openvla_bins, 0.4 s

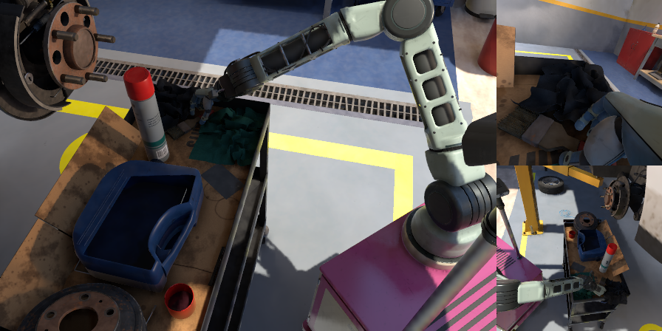R -150 -146 1266, -35 79 51, -64 -60 49, 20, tips 12 16 105, 13 62 105, 5 37 63, -8 34 56, -18 33 50. Camera 1705, -1 -63 -78

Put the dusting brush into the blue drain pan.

128 131 132 128 128 128 64 128 128 128 128 128 128 128 128 128 128 128 128 128 128 128
